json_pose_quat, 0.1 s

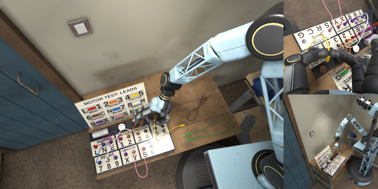R 371 443 211, -47 40 -79, 37 90 24, 0, tips 0 -17 157, 30 110 168, 0 3 160, -30 110 168. Camera 108 483 1172, 42 0 -91, -14 -99 -6
{"arm": {"position": [0.371, 0.443, 0.211], "rotation": [0.277, -0.148, -0.934, -0.172], "gripper": 0.000, "thumb": [0.000, -0.017, 0.157], "index": [0.030, 0.110, 0.168], "middle": [0.000, 0.003, 0.160], "ring": [-0.030, 0.110, 0.168]}}

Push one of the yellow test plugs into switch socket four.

{"arm": {"position": [0.341, 0.480, 0.183], "rotation": [0.323, -0.143, -0.912, -0.208], "thumb": [0.000, -0.014, 0.156], "middle": [0.000, -0.001, 0.157]}}
